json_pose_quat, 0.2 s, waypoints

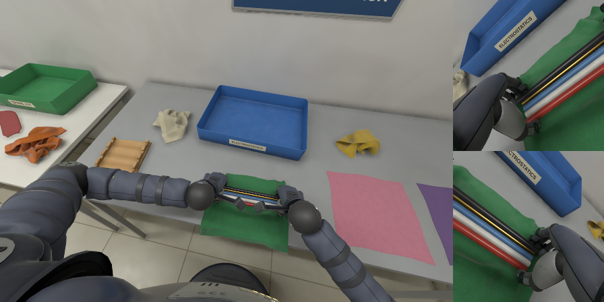R 396 -127 15, -1 -1 -100, 100 0 -1, 46, tips 16 23 124, 21 84 126, 4 83 125, -13 79 122, -28 81 109. L 404 86 15, 0 0 -100, -99 11 0, 48, tips 15 -20 124, 21 -84 126, 4 -82 125, -13 -79 122, -28 -81 110. Base. Head 10 52. Camera 123 13 641, 61 11 -79, 17 -98 0
{"right": {"position": [0.396, -0.127, 0.015], "rotation": [0.000, 0.708, 0.706, -0.006], "gripper": 0.046, "thumb": [0.016, 0.023, 0.124], "index": [0.021, 0.084, 0.126], "middle": [0.004, 0.083, 0.125], "ring": [-0.013, 0.079, 0.122], "little": [-0.028, 0.081, 0.109]}, "left": {"position": [0.404, 0.086, 0.015], "rotation": [0.001, 0.667, -0.745, -0.002], "gripper": 0.048, "thumb": [0.015, -0.020, 0.124], "index": [0.021, -0.084, 0.126], "middle": [0.004, -0.082, 0.125], "ring": [-0.013, -0.079, 0.122], "little": [-0.028, -0.081, 0.110]}, "base": [0.000, 0.000, 0.000], "head": [0.175, 0.909]}

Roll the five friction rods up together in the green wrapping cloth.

{"right": {"rotation": [-0.001, 0.708, 0.706, -0.007], "gripper": 0.032, "thumb": [0.016, 0.027, 0.123], "index": [0.021, 0.078, 0.125], "middle": [0.004, 0.076, 0.124], "ring": [-0.013, 0.076, 0.122], "little": [-0.028, 0.078, 0.109]}, "left": {"position": [0.405, 0.087, 0.015], "rotation": [0.002, 0.667, -0.745, -0.003], "gripper": 0.033, "thumb": [0.015, -0.022, 0.124], "index": [0.021, -0.082, 0.126], "middle": [0.004, -0.079, 0.125], "ring": [-0.013, -0.078, 0.122], "little": [-0.028, -0.080, 0.110]}, "head": [0.177, 0.909]}
